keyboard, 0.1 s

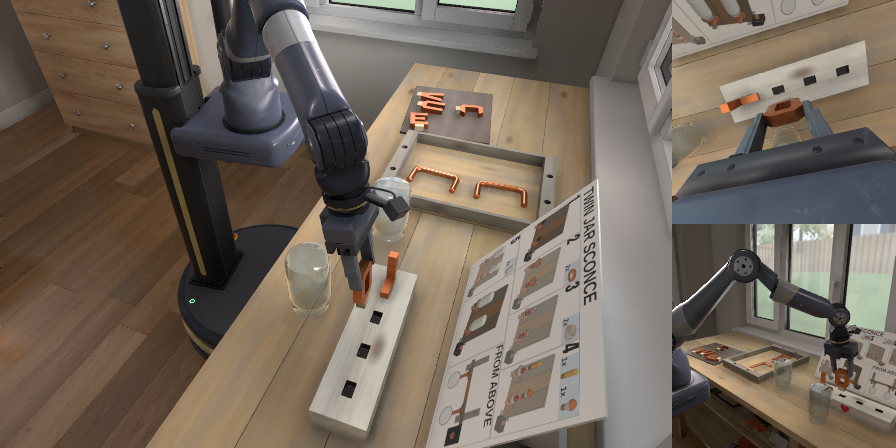R 37 534 496, 18 97 -14, -36 -7 -93, 53. Base. Camera 695, -1 66 75, 100 1 0

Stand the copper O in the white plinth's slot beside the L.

> d1 f5 w1 i1 x9
